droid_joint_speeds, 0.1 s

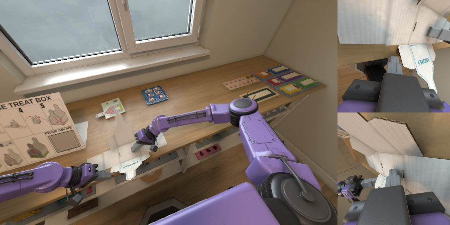R joints 80 34 73 99 -53 -35 45, 447 52 15, -6 75 -66, 6 -66 -75, 0. L joints 141 50 4 132 -23 -19 9, 356 182 22, 5 -57 -82, 6 -82 57, 0. Torso joints 669. Base. Head -19 49. Camera 121 -26 622, 62 -21 -75, -33 -95 0

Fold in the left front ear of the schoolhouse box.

[0.00, 0.01, 0.00, 0.00, 0.00, 0.00, -0.01, 1.00, -0.15, -0.13, 0.31, -0.24, 0.19, -0.17, 0.12, 1.00, 0.000, 0.000, 0.000, 0.00, 0.00, 0.00]
